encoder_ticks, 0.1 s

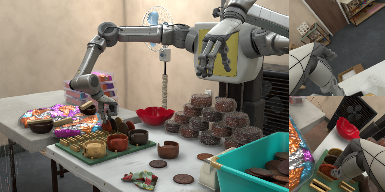R joints 79 63 -117 79 -56 81 20, 492 -377 82, 0 0 -100, -100 8 0, 0, tips 17 39 135, 18 59 136, 7 47 80, -11 43 71. L joints 65 71 -39 105 69 -84 45, 698 363 425, 0 0 -100, -100 0 0, 104, tips 9 10 133, 25 -112 135, 6 -113 135, -11 -113 131. Torso joints 731. Base. Camera 1540 912 560, -70 -69 -21, -70 71 0
2952,2766,719,2945,1413,2965,2270,0,17,39,135,18,59,136,7,47,80,-11,43,71,2786,2858,1600,3247,2828,1093,2562,104,9,10,133,25,-112,135,6,-113,135,-11,-113,131,731,0,0,2048

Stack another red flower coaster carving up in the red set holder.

2957,2771,720,2950,1413,2969,2272,0,19,57,129,20,45,130,7,47,76,-11,43,69,2786,2858,1601,3247,2828,1093,2562,104,9,10,133,25,-112,135,6,-113,135,-11,-113,131,731,0,0,2048
